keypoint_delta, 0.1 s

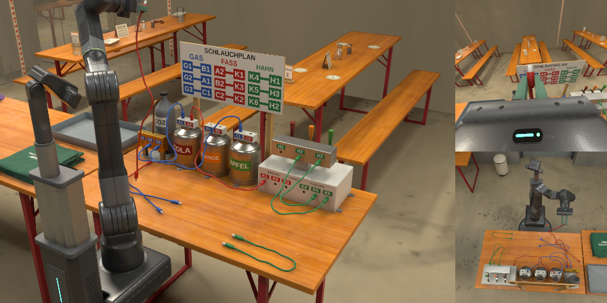R -324 328 1930, 50 28 82, 85 0 -53, 14. Base. Camera 1099, 0 43 90, 100 1 0

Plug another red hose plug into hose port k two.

R550536477512500493488500508 B500500500
